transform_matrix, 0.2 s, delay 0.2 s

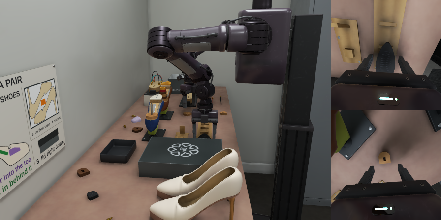R 415 -295 67, 0 0 -100, -44 -90 0, 69. L 258 50 26, 0 0 -100, -98 -17 0, 74. Base. Camera 31 1198 507, 32 -90 -29, -94 -33 -2
right matrix: 0.896 -0.443 0.002 0.415 -0.443 -0.896 0.000 -0.295 0.002 -0.001 -1.000 0.067; gripper: 0.069
left matrix: 0.173 -0.985 -0.001 0.258 -0.985 -0.173 0.001 0.050 -0.001 0.001 -1.000 0.026; gripper: 0.074
base: 0.000 0.000 0.000

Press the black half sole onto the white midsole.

left matrix: 0.173 -0.985 -0.001 0.258 -0.985 -0.173 0.001 0.050 -0.001 0.000 -1.000 0.026; gripper: 0.039
